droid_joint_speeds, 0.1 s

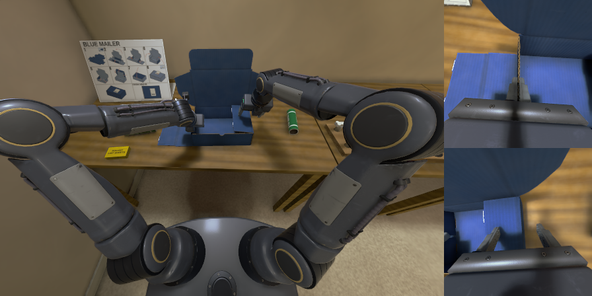R joints -27 26 -15 88 -16 47 20, 568 -126 100, 42 11 -90, 2 -99 -11, 80. L joints 11 29 37 105 -76 44 66, 557 129 45, 59 -1 -81, -1 -100 0, 2. Torso joints 296. Base. Head 0 53. Camera 46 0 542, 60 0 -80, 0 -100 0

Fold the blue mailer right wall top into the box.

[-0.11, 0.35, -0.17, -0.10, -0.23, -0.10, 0.31, 0.27, 0.00, 0.00, 0.00, 0.00, 0.00, 0.00, 0.00, 1.00, 0.000, 0.000, 0.000, 0.00, 0.00, 0.00]
